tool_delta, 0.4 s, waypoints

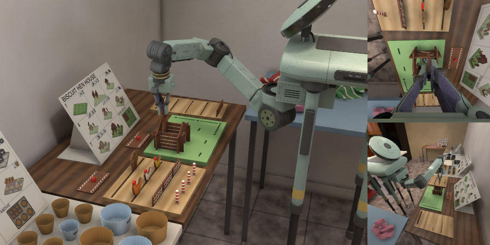R -72 725 1555, 4 99 17, -95 -1 32, 6. Base. Camera 926, 0 45 89, 100 -1 0

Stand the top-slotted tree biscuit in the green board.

R340514544501500498502 B500500500
